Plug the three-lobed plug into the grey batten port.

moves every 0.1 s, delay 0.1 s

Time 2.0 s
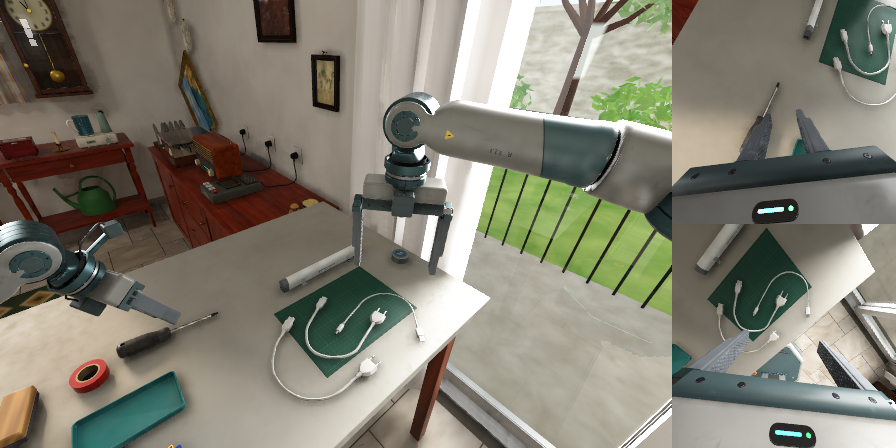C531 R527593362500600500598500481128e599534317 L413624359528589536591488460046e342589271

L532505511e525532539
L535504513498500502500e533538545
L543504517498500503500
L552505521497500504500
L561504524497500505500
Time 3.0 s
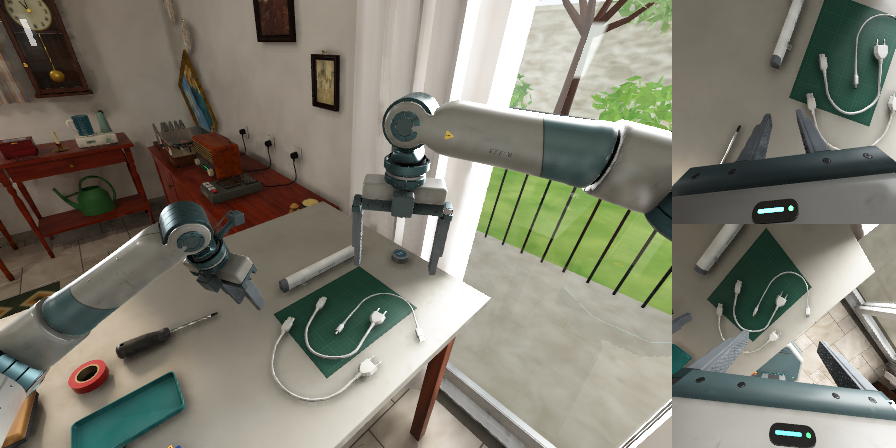C532 R527593362500600500598500480128e598533316 L453629376518594529592494462046e374604314

L565505525497500505500e558482549
L562505525497500505500e558483543
L557506523498500504500e557489535
L550508520498500503500e552496526
L539514514499500502500e541503516
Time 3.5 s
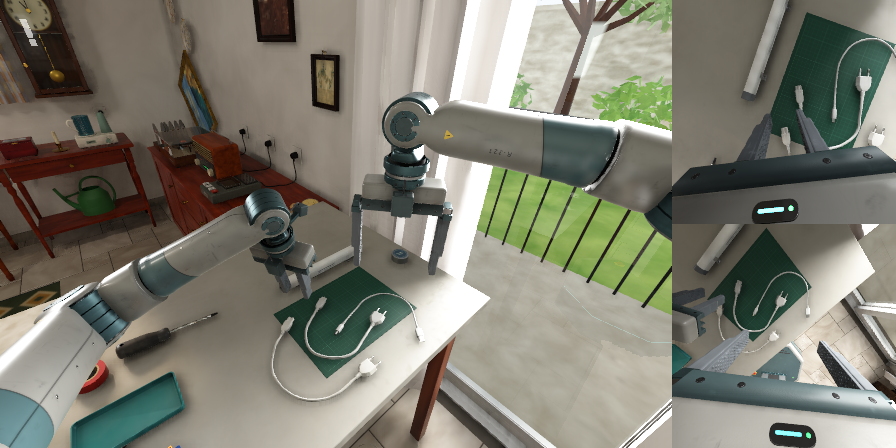C532 R527593362500600500598500480128e598533316 L478632386511596525593499462046e397597333

L529518510
L520519506
L513517504
hold
L503505501
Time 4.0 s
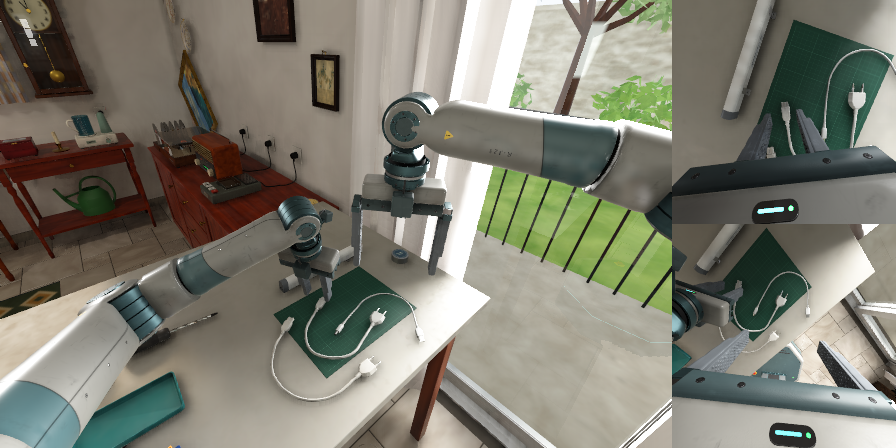C532 R527593362500600500598500481128e598533316 L489639390509597524593500462046e410599337

hold
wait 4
L501498498
L501497498
hold
hold
